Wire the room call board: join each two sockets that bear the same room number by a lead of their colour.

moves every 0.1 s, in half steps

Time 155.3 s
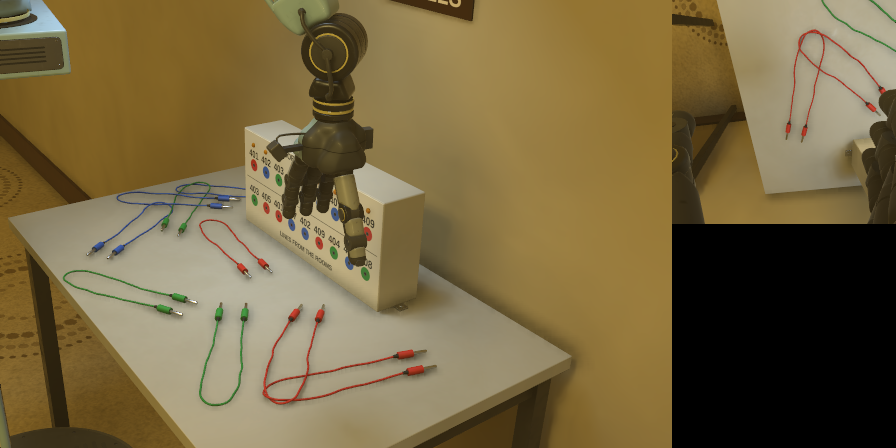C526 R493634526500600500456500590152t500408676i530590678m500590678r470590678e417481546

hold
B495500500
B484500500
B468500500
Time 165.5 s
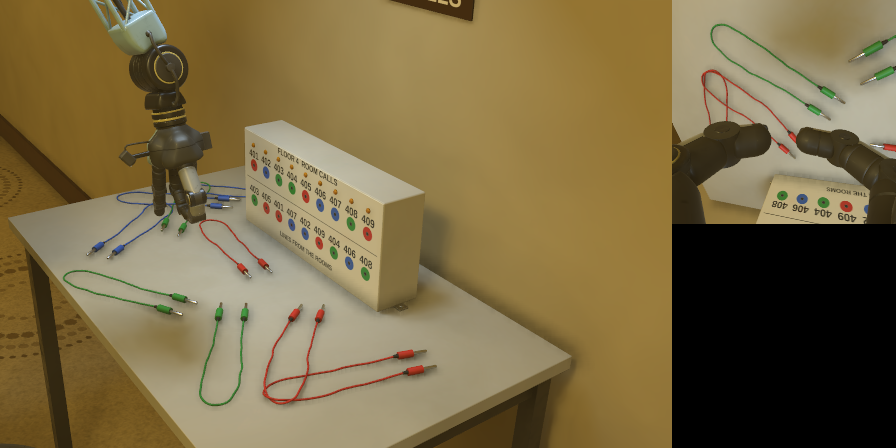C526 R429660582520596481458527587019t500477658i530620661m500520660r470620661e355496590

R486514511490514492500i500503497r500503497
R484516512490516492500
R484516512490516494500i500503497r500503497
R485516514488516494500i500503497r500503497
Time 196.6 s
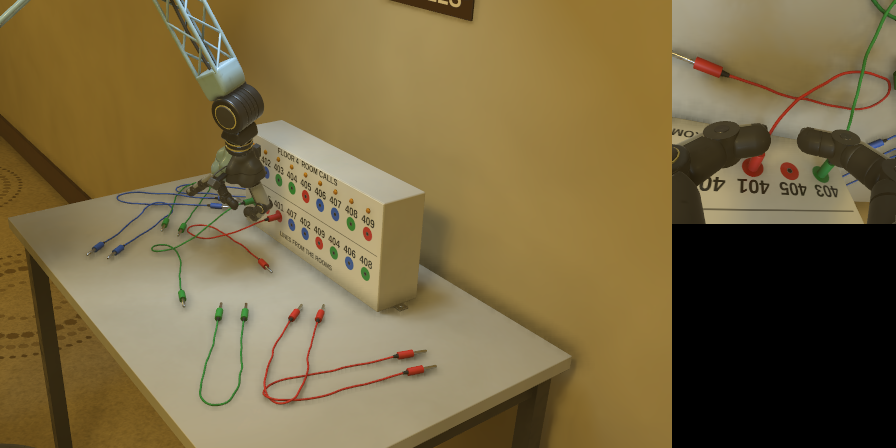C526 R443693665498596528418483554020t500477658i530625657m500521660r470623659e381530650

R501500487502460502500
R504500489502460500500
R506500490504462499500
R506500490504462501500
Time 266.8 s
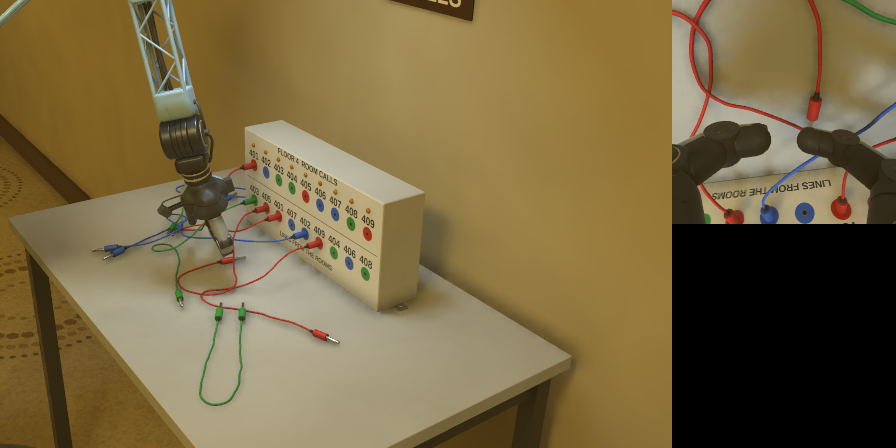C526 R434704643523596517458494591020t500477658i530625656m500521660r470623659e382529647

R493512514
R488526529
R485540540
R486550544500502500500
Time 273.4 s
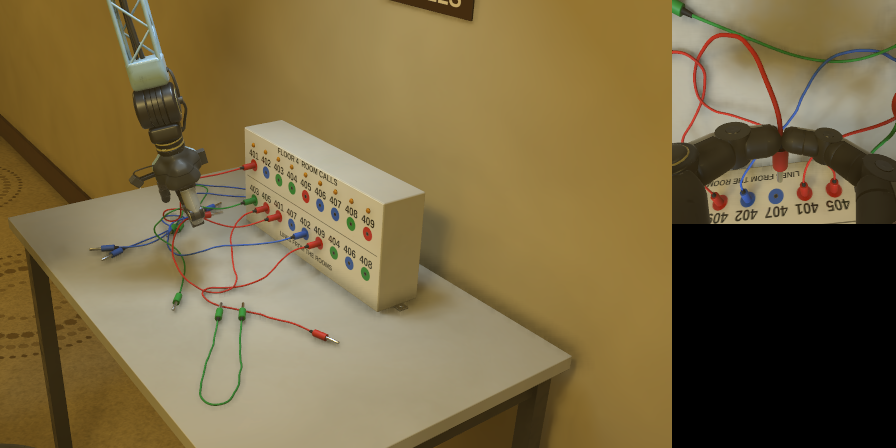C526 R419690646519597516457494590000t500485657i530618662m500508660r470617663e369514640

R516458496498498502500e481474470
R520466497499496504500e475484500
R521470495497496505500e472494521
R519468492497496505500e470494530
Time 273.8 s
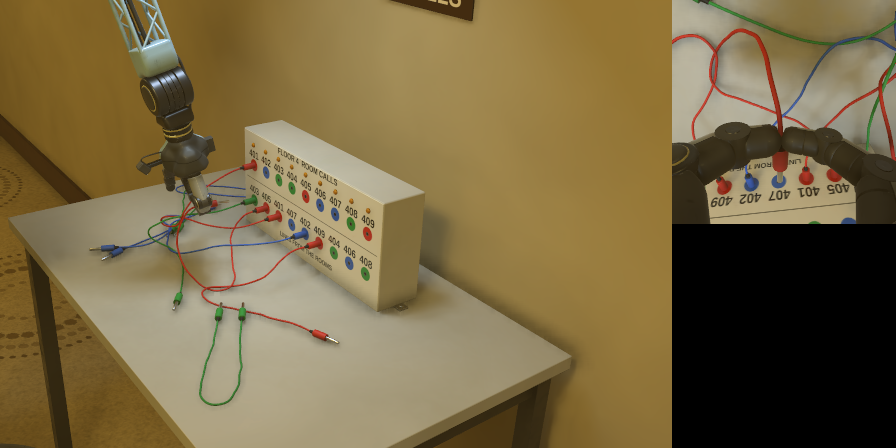C526 R423681645517597515455494589000t500485657i530618662m500508660r470618662e364510638

R517466494497496505500e473494525
R527466492497496507500e479500525
R552470484494492512500e495518542
R579474478491486514500e517540558
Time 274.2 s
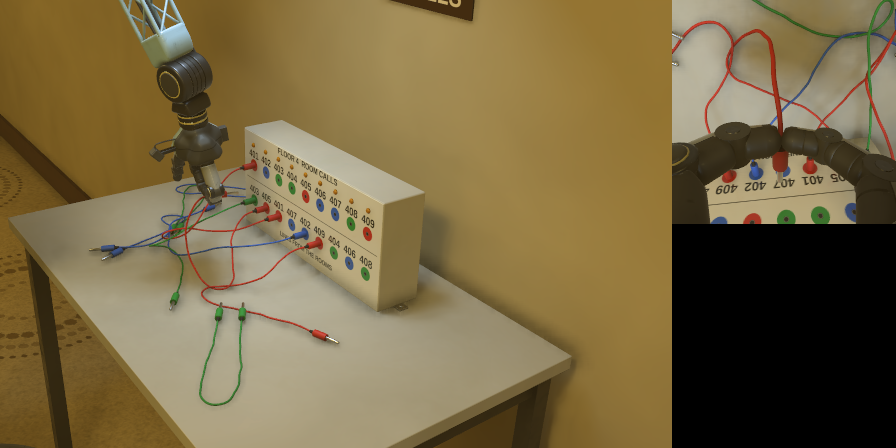C526 R430675642510599514451493587000t500485657i530618662m500508660r470618662e360510644

R599492475489484517500e545562561
R602508481489484517500e563576551
R590522492491488514500e567576540
R571526504492490510500e554564529
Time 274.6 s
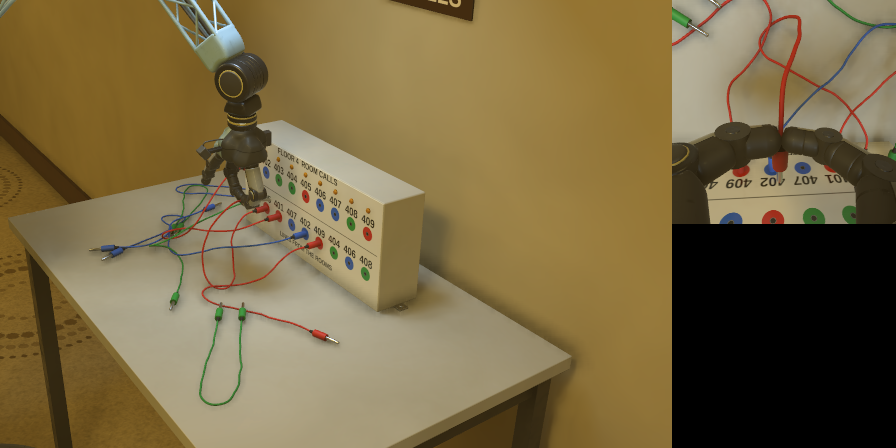C526 R449676639498600508443493582000t500485657i530618662m500508660r470618662e371523654

R545524510e537546520
R527516508498496500500
R511508504
R504502501500500500500
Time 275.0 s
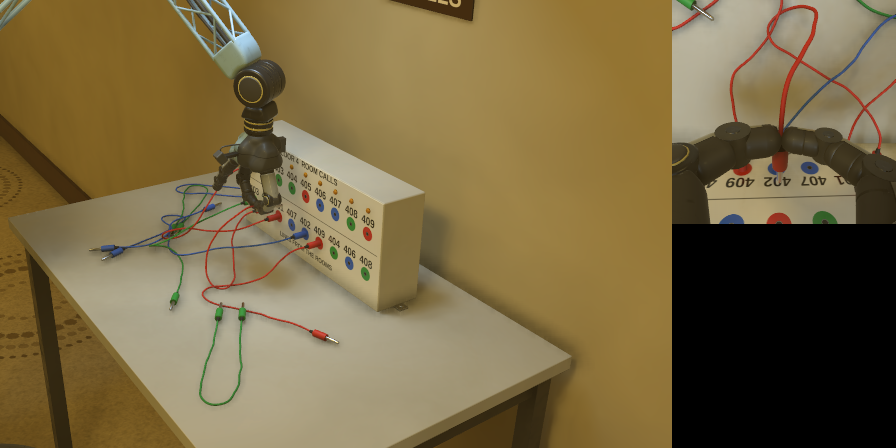C526 R454679641496600506441493581000t500485657i530618662m500508660r470618662e376530657

hold
hold
R498500500502500498500
R500500500503500495500
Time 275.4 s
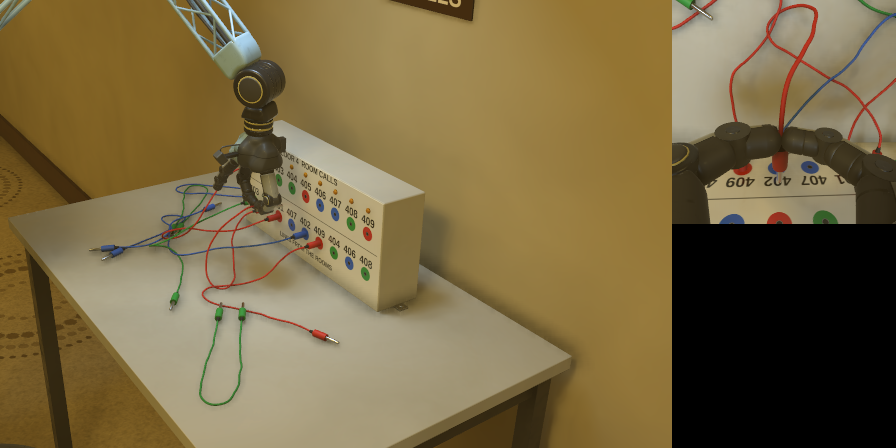C526 R454679641496600506442493581000t500485657i530618662m500508660r470618662e376530657

R500502502505500493500
R501504504509502488500
R501506506514502482500
R501506504516502480500
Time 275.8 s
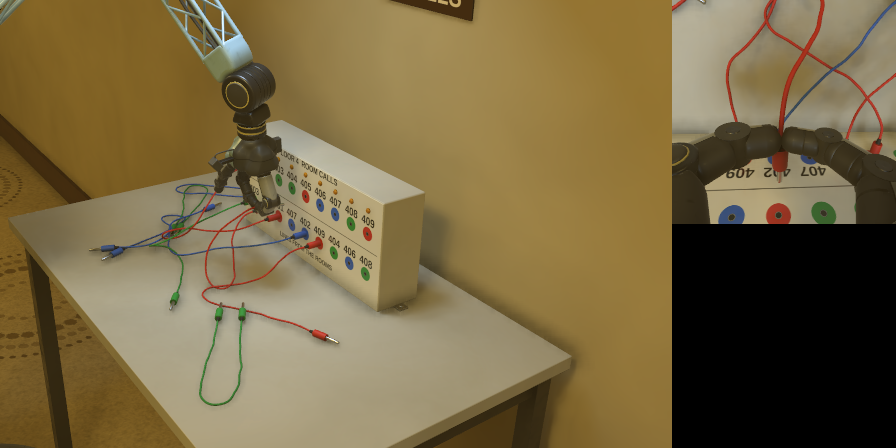C526 R454680642506599513442493581000t500485657i530618662m500508660r470618662e376526652

R501506504516502480500
R501506504512502483500
R500502502508500488500
R500500500
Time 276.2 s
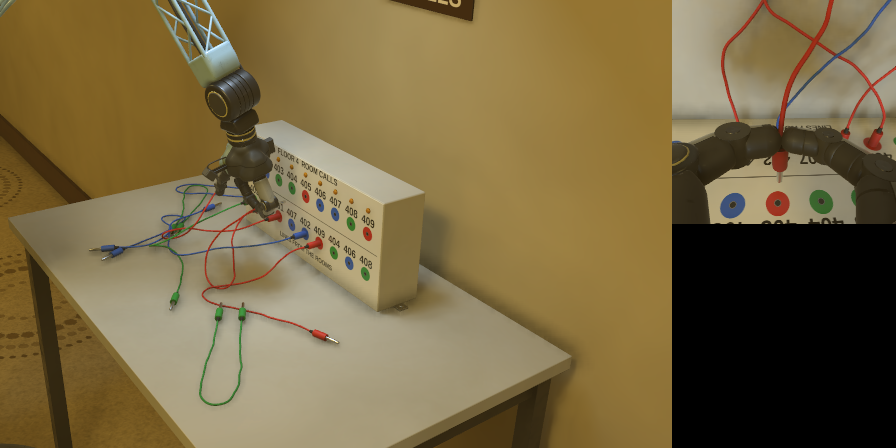C526 R455681643516597520442493581000t500485657i530618662m500508660r470618662e377521643

hold
hold
R507500505
R517500511
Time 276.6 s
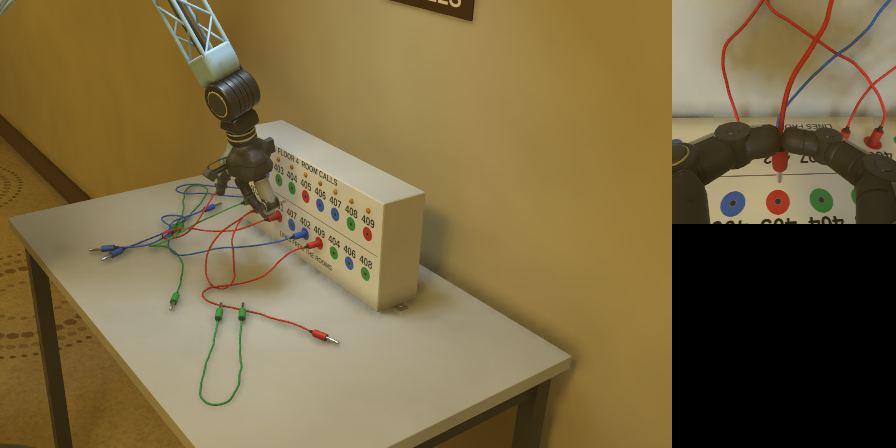C526 R455681643516597520442493581000t500485657i530618662m500508660r470618662e377521642

R530500522
R539500528500502500500
R539500528
R534500525
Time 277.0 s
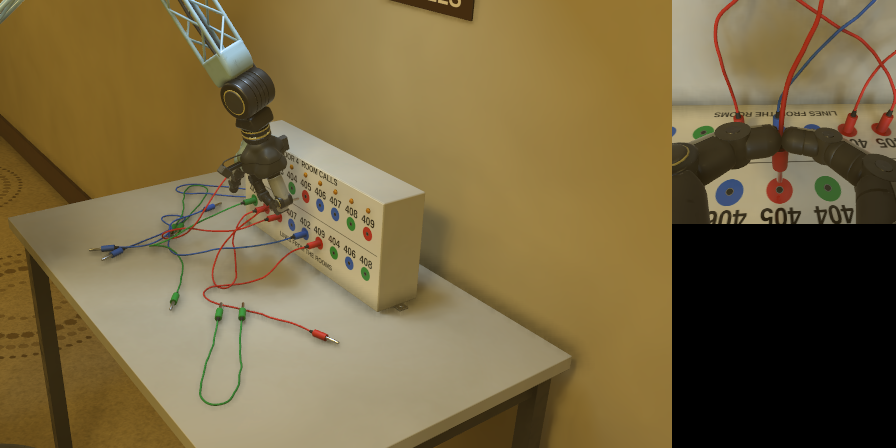C526 R463681648516597520442493581000t500485657i530618662m500508660r470618662e379525647

R525498519
R517500512
R514500507
R512500506
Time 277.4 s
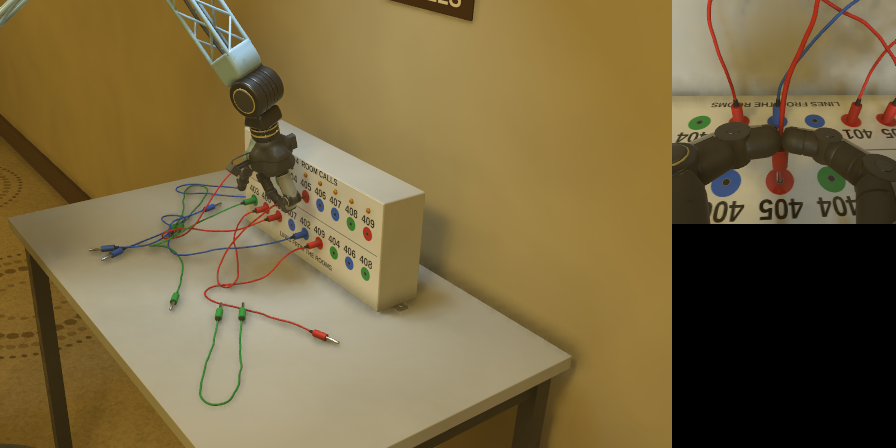C526 R466681651516597520442493581000t500485657i530618662m500508660r470618662e380528649

R507498505
hold
hold
hold
R505500503
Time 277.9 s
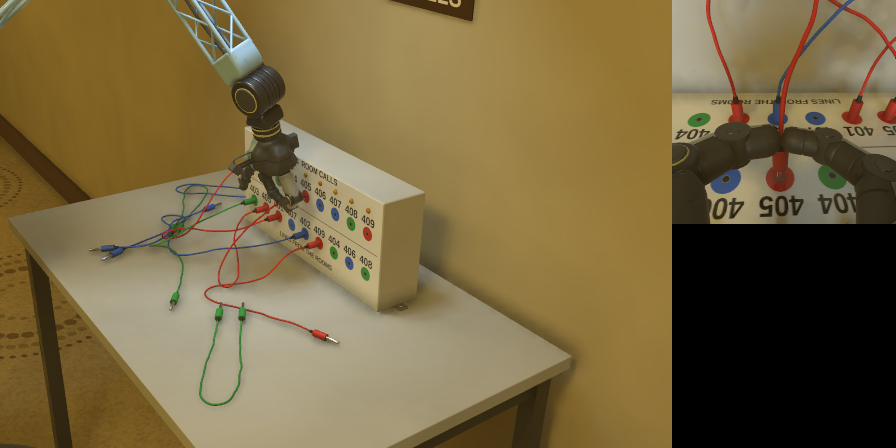C526 R467681651516597520442493581000t500485657i530618662m500508660r470618662e380528649

R510500508
R513500511
R515500513
R518500514e506508501
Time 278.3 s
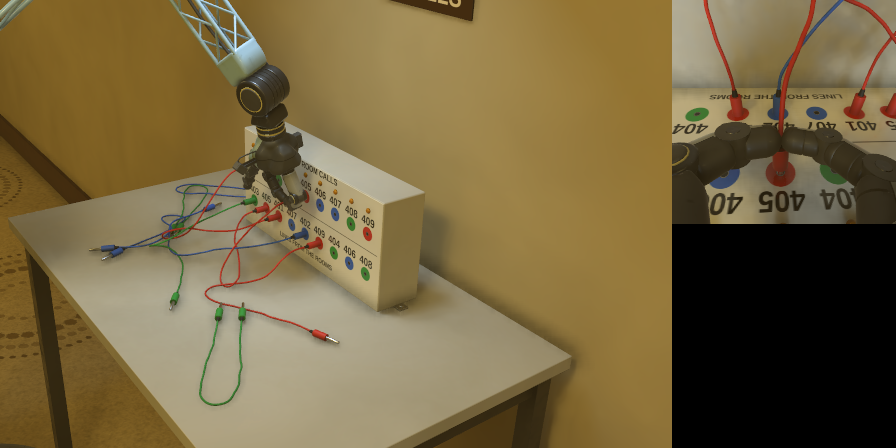C526 R469681653516597520442493581000t500485657i530618662m500508660r470618662e381530651

R518500516e507510503
R521498518i500505496r500506495
R522498517t500507497
R522498517
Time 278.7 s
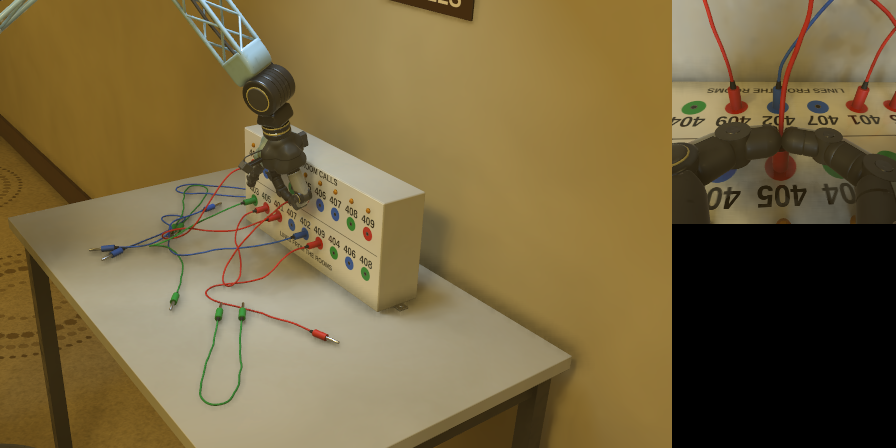C526 R472681655516597520442493581000t500486656i530622659m500508660r470621660e382531651

R521498518i500503498r500505495
R522498517i500502498r500506495
Ri500503498
hold
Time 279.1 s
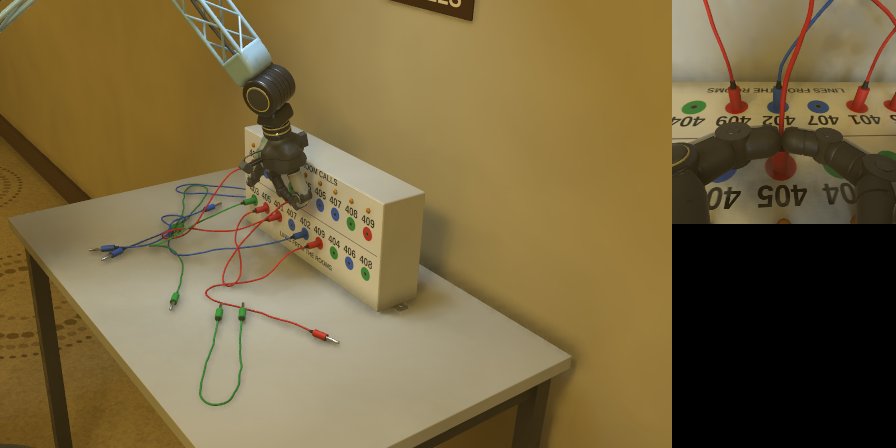C526 R472681655516597520442493581000t500486656i530623659m500508660r470626655e382532651

hold
R510498508
R500500500
R498500498
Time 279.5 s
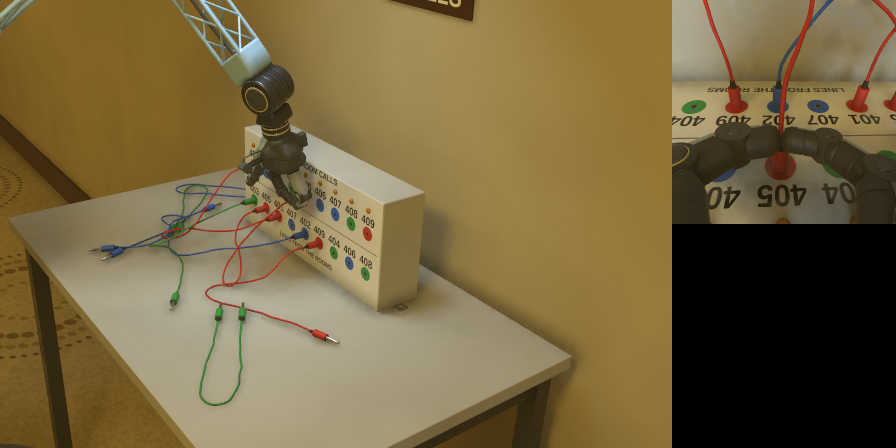C526 R471681655517597520442493581000t500485657i530624657m500508660r470626655e382531651

R498500498t500506498i500503497
Rt500506497m500489494r500499500
hold
Rr500499501
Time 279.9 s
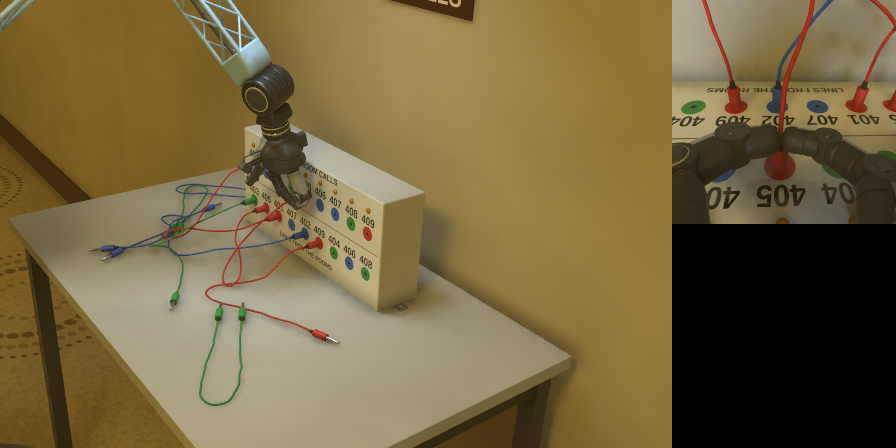C526 R471681655516597520442493581000t500485657i530625657m500508660r470626655e381531651

Rt500499501i500501499m500507500r500501500
Rt500495501m500512500
Rt500490501m500517499r500498502
Rt500489501m500511500
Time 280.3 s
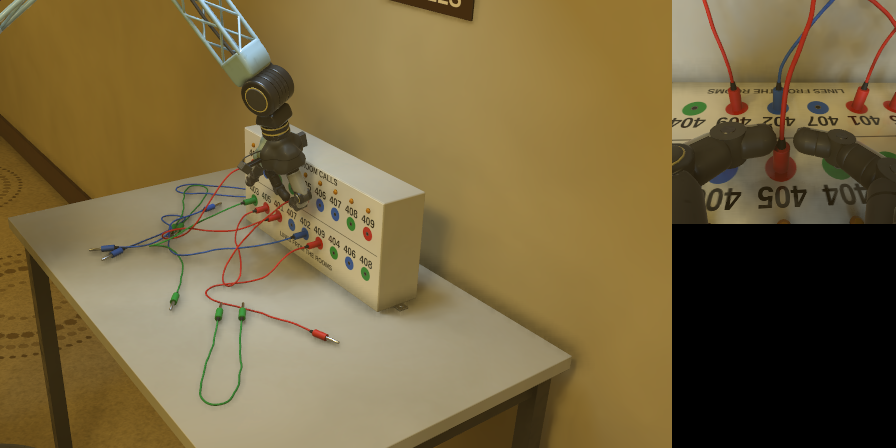C526 R471681654516597520442493581017t500480658i530624658m500520659r470625656e381531651

Rt500495500m500504500
Rt500499500m500499501
R500494498
R495486497t500501500m500498500
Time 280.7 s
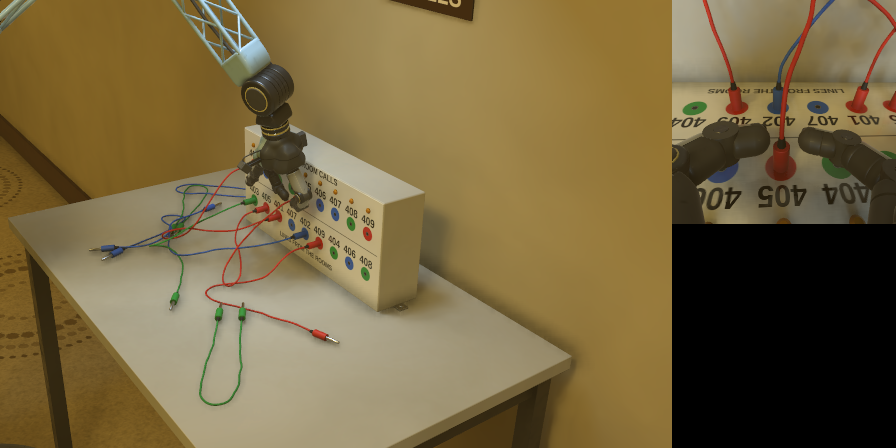C526 R471681654516597520442493581021t500477658i530624658m500522660r470624657e381531651

R488472492500498500500
R479456488500496500500
R470456486500488500500
R462470488500476500500
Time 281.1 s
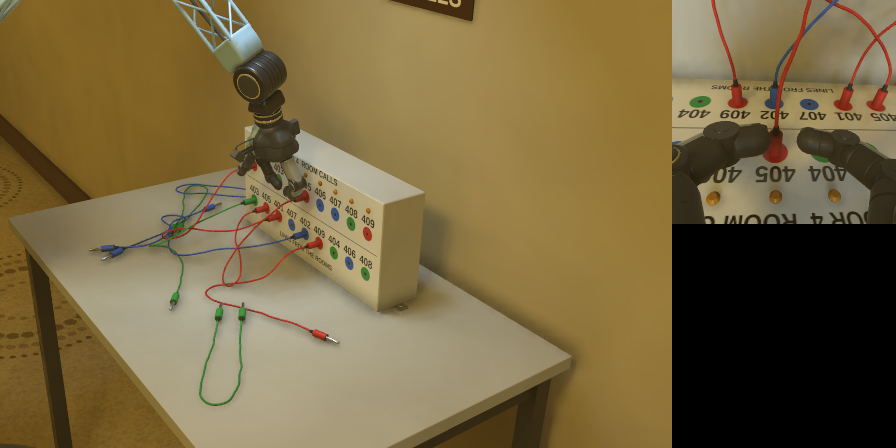C526 R466673652516597521438493578020t500477658i530624658m500521660r470624657e377525649

R452488488500464502500
R442496491500454502500
R431498495500446502500
R428500500500442500500e493472459
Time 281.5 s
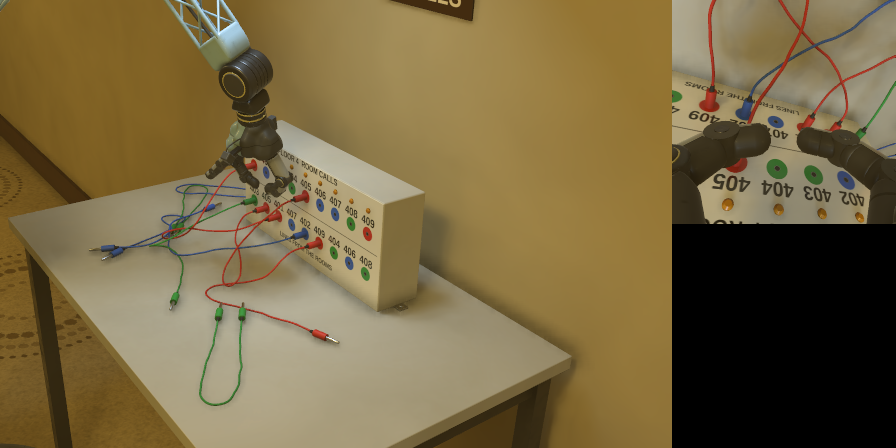C526 R454672651508597525416493553020t500477658i530624658m500521660r470624657e374519642

R427502504502440500500e493474463
R425502505502440502500e491478469
R424500509500440502500e487482480
R424500516500440502500
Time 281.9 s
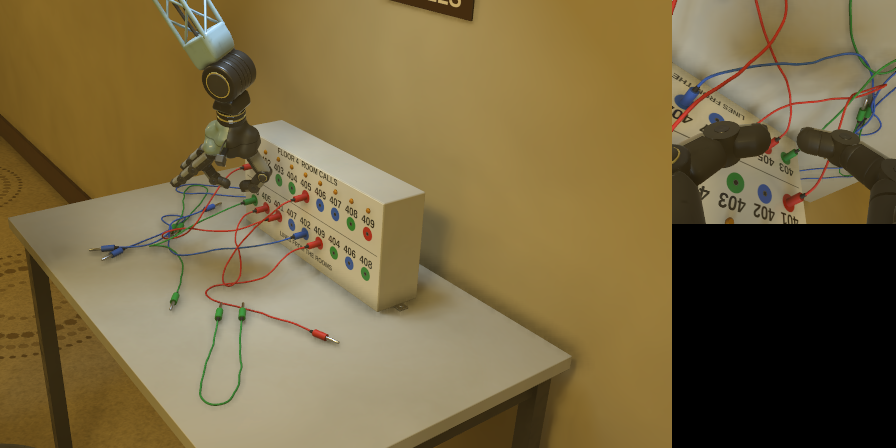C526 R439673653498596526401494514020t500477658i530624658m500521660r470624657e372514635

R426500517500440502500
R425500515500440502500
R426502517500440502500
R426502517500440500500
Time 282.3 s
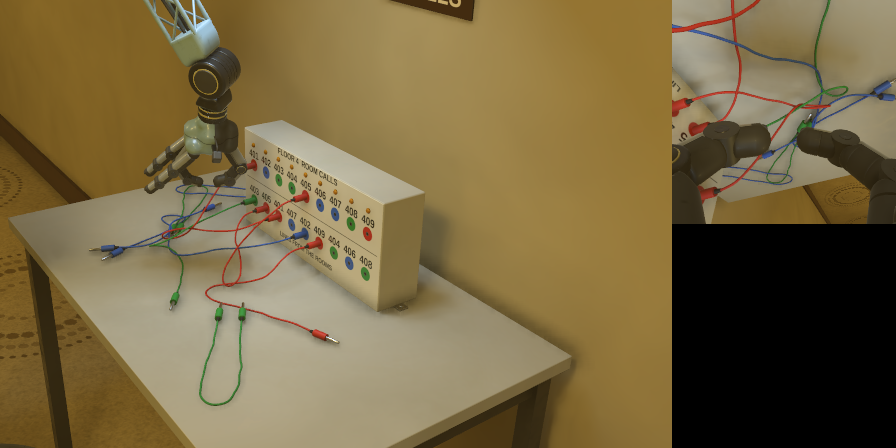C526 R426673655488596524403494478020t500477658i530624658m500521660r470624657e369511634

R426502517500440502500
R426500517500440502500
R424500517500440502500
R426500517500440502500
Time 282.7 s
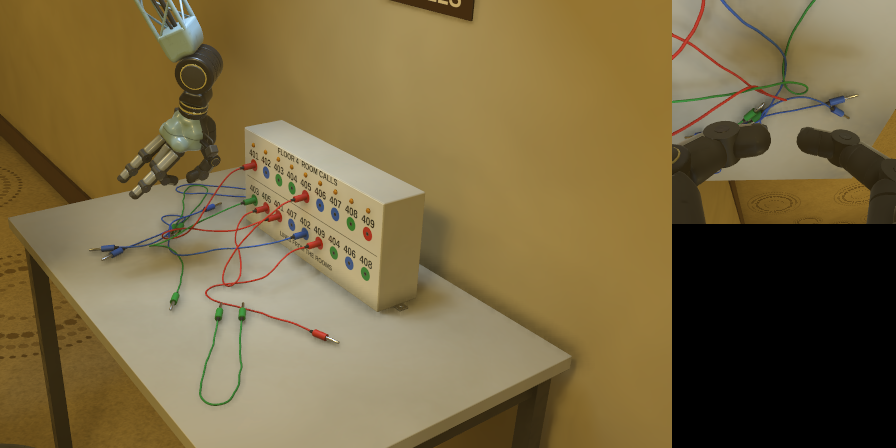C526 R409673659479596516424494435020t500477658i530624658m500521660r470624657e365509635

R426502517500440502500
R426502519500440502500
R424502519500440502500
R426502519500440502500
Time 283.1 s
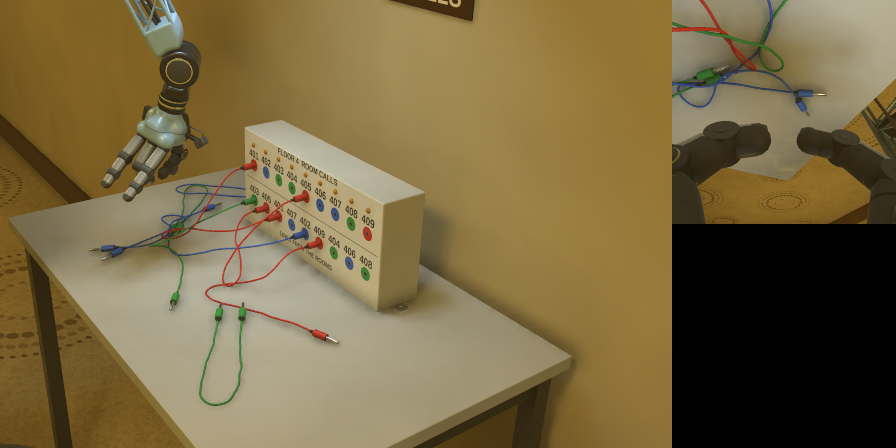C526 R395674662474596508452494412020t500477658i530624658m500521660r470624657e360507638

R428508519500440500500
R430520518500440500500e488502521
R434538517500442502500e496514538
R440556514500442502500e496530564
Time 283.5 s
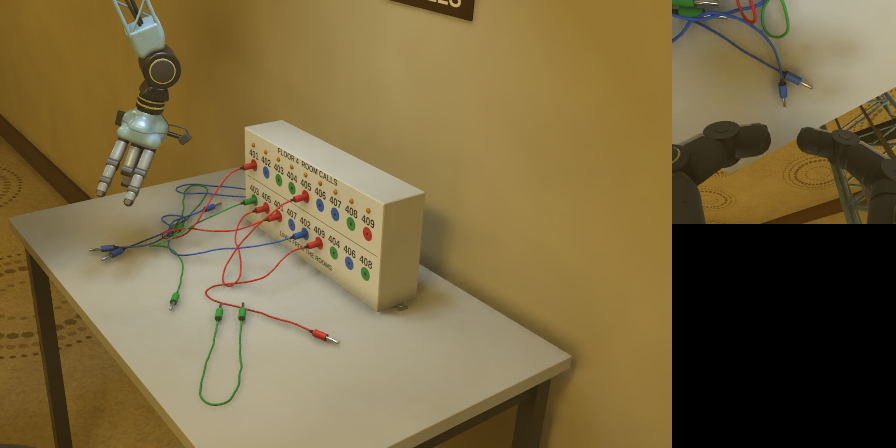C526 R380679666473596495497494400020t500477658i530624658m500521660r470624657e357507643

R449572512500446502500e493544586
R457580510500450500500e495554594
R468578505500460500500e497556587
R481568504500470500500e499552574
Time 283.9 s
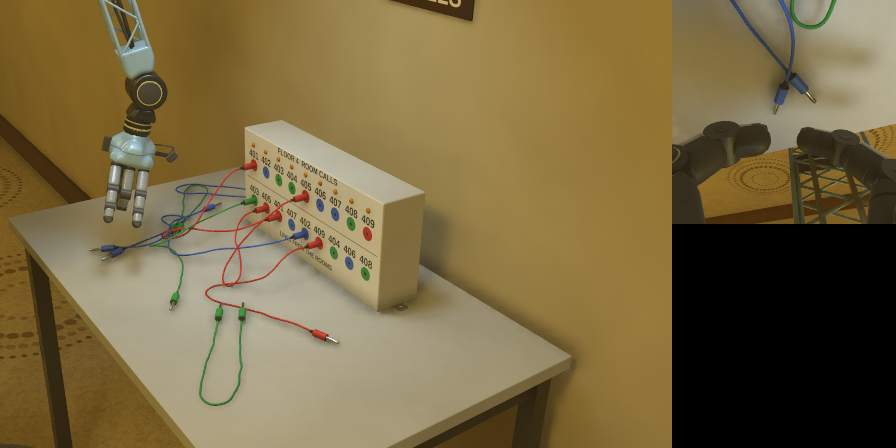C526 R373693667475596487527494404020t500477658i530624658m500521660r470624657e356517660

R488552503500480500500e498542556
R492536502500486498500e496528538
R496520499e497516521
Re498506509
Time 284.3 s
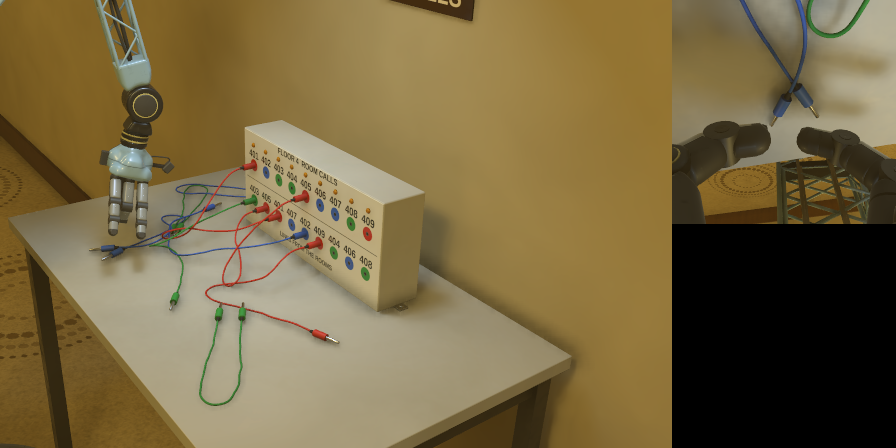C526 R371701668477596484538494408020t500477658i530624658m500521660r470624657e356524669

R500500500500500500500
hold
hold
R498504498500504500500t500498500m500502500e498504502
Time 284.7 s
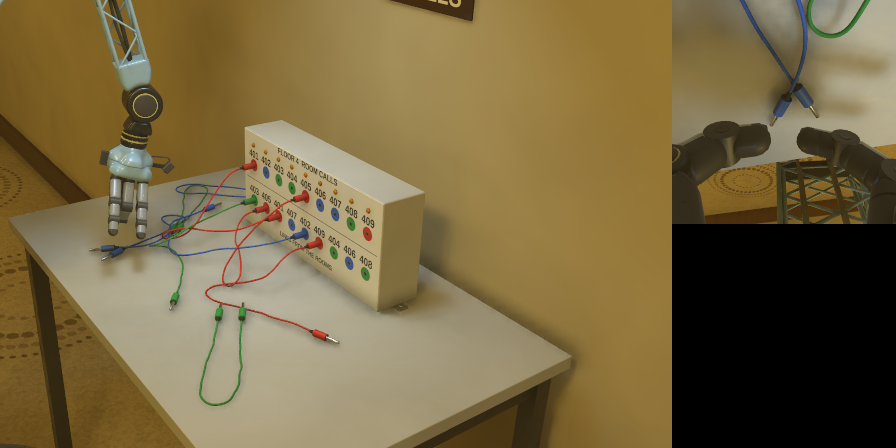C526 R371701668477596484538494408020t500477658i530624658m500521660r470624657e356524669

R493508495500508500500t500495500m500505500e498508509
R488518492500514500500e499514515
R481524490500520500500e504518518
R476536485500528500500e516526515
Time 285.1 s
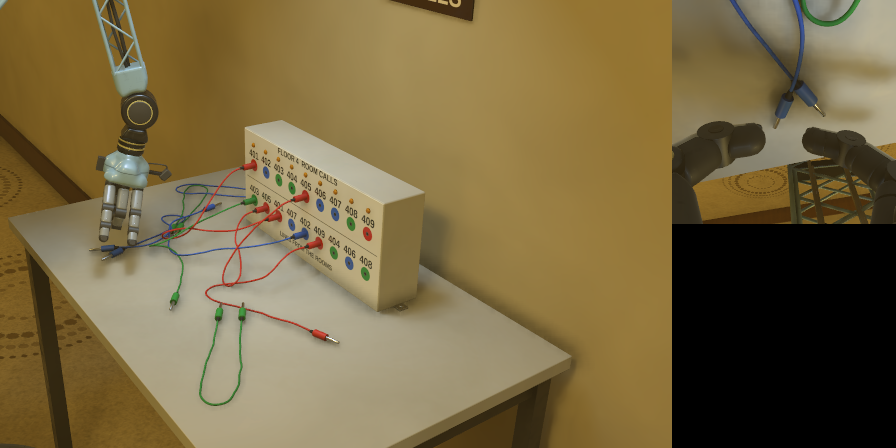C526 R368705667475596487527494404029t500473658i530624658m500525660r470624657e356527672

R469542482500534500500e534528506
R471548482500534500500e550532495
R476548485502528500500e561534488
R484550491502518500500e559540490
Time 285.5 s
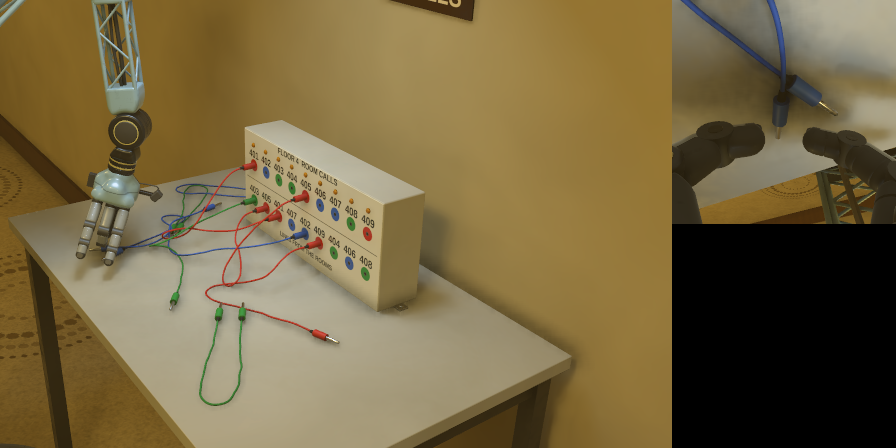C526 R363715664473596493506494400030t500472658i530624658m500526660r470624657e364533672

R491546496e550540495
R498536500
R502522502500502500500
R513510501
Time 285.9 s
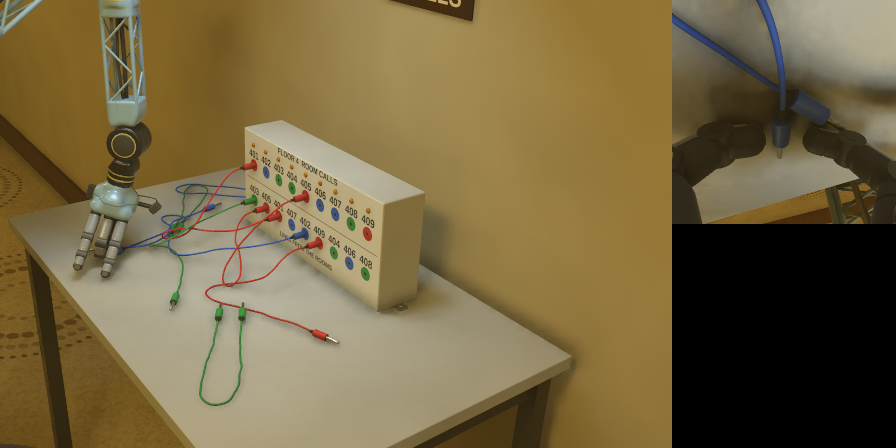C526 R362721664473596493504494400029t500473656i530624658m500526660r470624657e371539672

R524508499500500500500
R534506498t500498502
R535506500t500498503
R533506501
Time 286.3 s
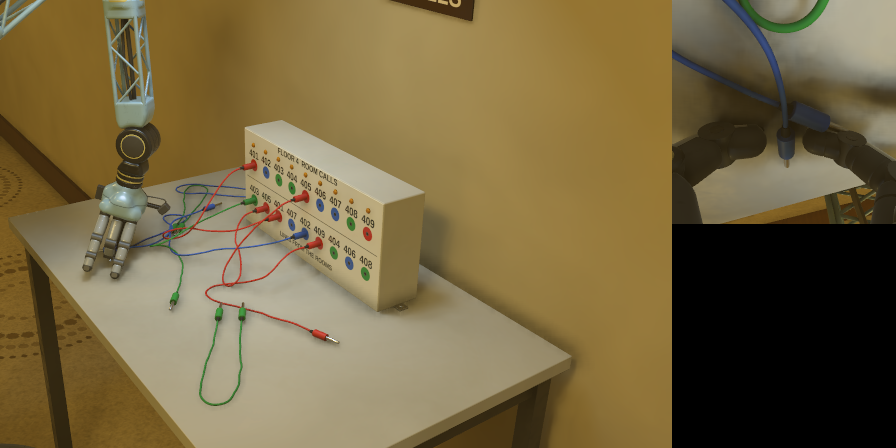C526 R368721664473596494504495400028t500474656i530624658m500525660r470624657e373540671

R527506502t500497504
R512506499
R500506500t500496504
R496506499t500495504
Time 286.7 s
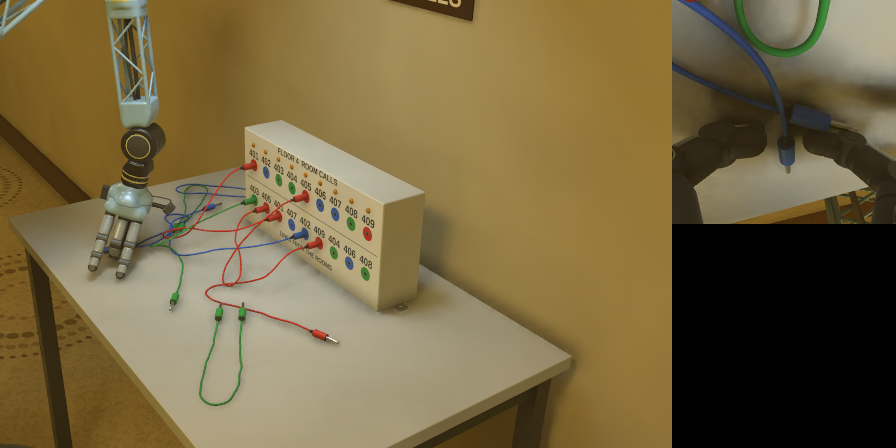C526 R370721664473596494504495400028t500474656i530624658m500525660r470624657e373540671

Rt500495505
R496506499
Rt500494505
Rt500494505
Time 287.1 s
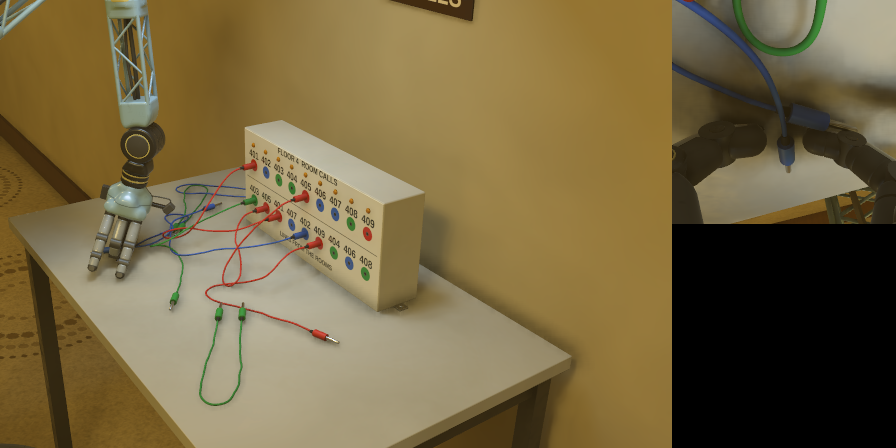C526 R370720664473596494504495400028t500474657i530624658m500525660r470624657e373540671

Rt500496504i500501499
R498508500498490500500t500502502m500496500
R502508502498478500500t500503501m500495500
R502508500496476501500t500503501
R500506498t500502501m500495500
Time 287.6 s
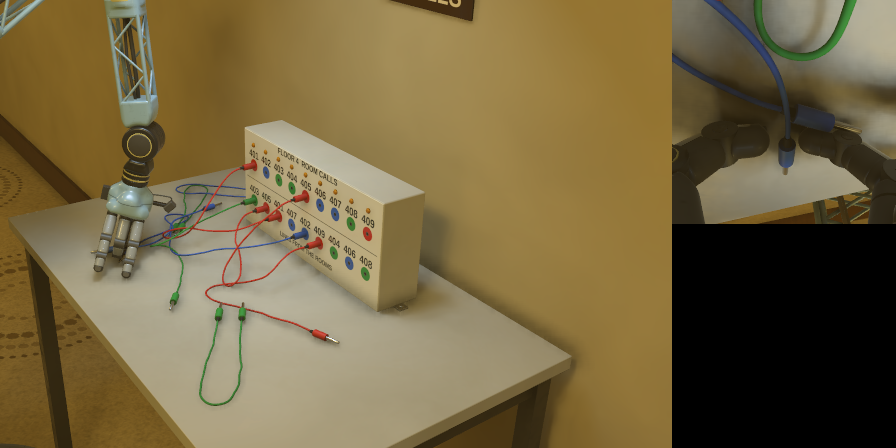C526 R371721664474596492514495401021t500477656i530623658m500521660r470624657e371540673

Rm500495500
Rt500501501m500495500
Rt500502501m500495500
Rm500495500
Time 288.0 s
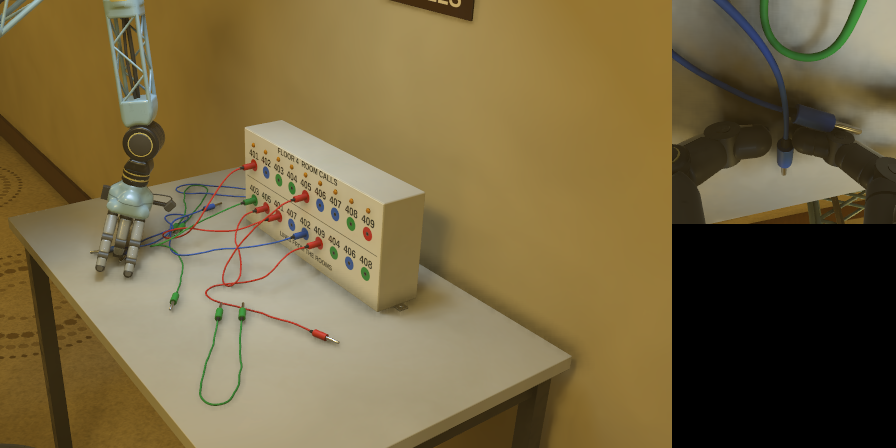C526 R370721664474596491516495401014t500478656i530623658m500516660r470624657e370541674

Rt500503502m500495500
Rt500503502m500495500
Rt500503502m500495501
Rt500503501m500495500
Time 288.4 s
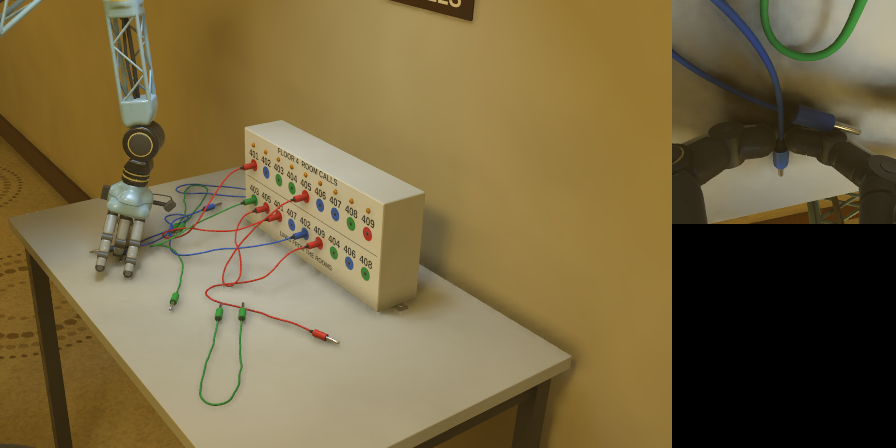C526 R370721664474596490516494401005t500482656i530623658m500510660r470624657e370541674

Rt500503501
Rt500499501m500499499
R500502498t500503499i500499501m500493496r500496503
R500494498t500506497i500495504m500488493r500493506
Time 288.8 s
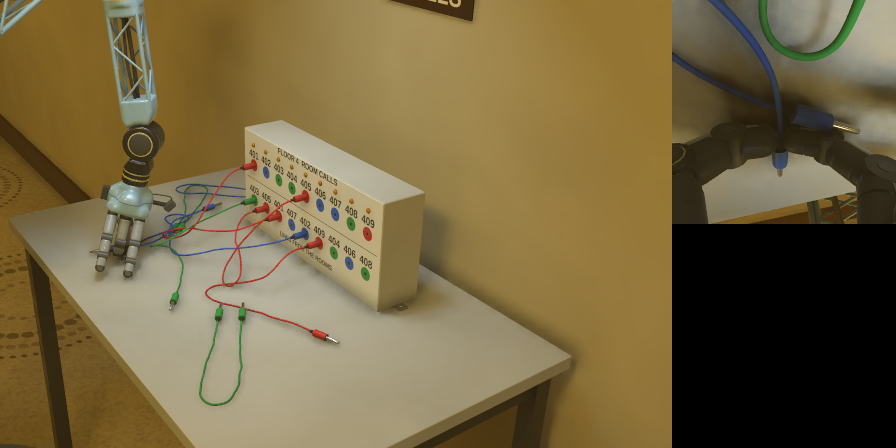C526 R370721664474596490516494401003t500483656i530623659m500509660r470623658e370541674

R500482498t500508497i500492507m500486492r500492506
R500470500t500506498i500491507m500489494r500492506
R500458500t500504499i500492506m500493497r500492506
R500450500t500503499i500492506m500494497r500492505
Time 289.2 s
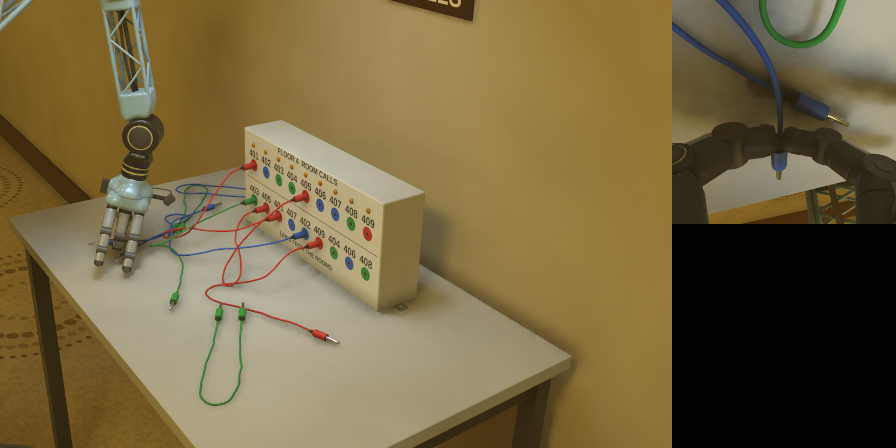C526 R370715664474596490516494401001t500483657i530613666m500508660r470614665e366536674

R500454500i500492505r500492505
R500468498t500504499r500492505
R500484498i500498501r500492505
Ri500496502r500492505
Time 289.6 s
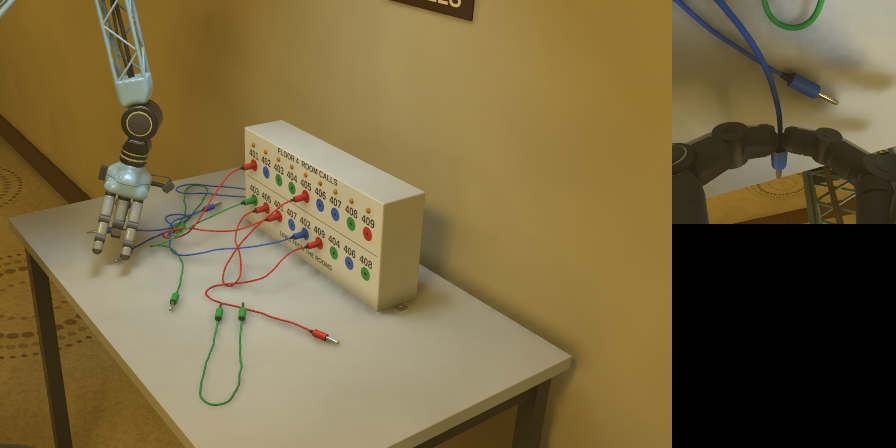C526 R370709664474596490516494401001t500483657i530606671m500508660r470606671e361530672

Ri500495503m500493496r500492504
Rr500494503
Ri500496502
Ri500506496r500509495
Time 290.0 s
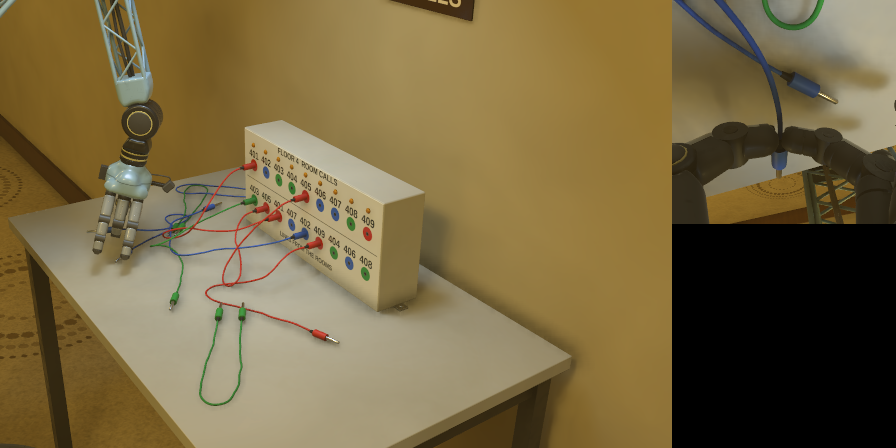C526 R370708664474596490516494401001t500483657i530601674m500508660r470597675e360530672

Ri500509495r500509495
Ri500509495r500509495
Ri500509494r500509495
Ri500503498r500509494
